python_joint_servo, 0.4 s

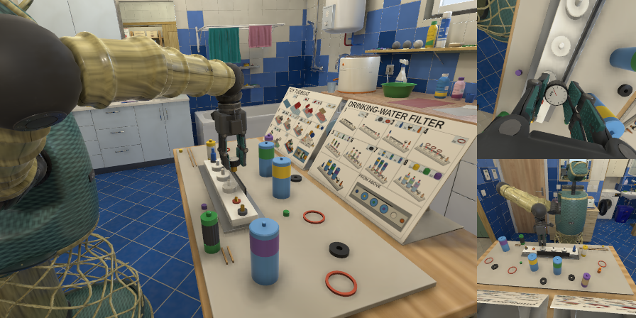R joints 135 49 56 113 -64 -81 -43, 656 -225 139, 1 1 -100, 99 11 1, 37. Torso joints 473. Base. Camera 495 -935 431, 22 90 -37, 96 -26 -5
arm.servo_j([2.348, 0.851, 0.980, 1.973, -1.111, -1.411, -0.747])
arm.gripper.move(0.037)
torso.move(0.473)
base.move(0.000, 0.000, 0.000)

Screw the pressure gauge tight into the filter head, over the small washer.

arm.servo_j([2.365, 0.980, 0.941, 2.036, -1.173, -1.444, -0.922])
arm.gripper.move(0.029)
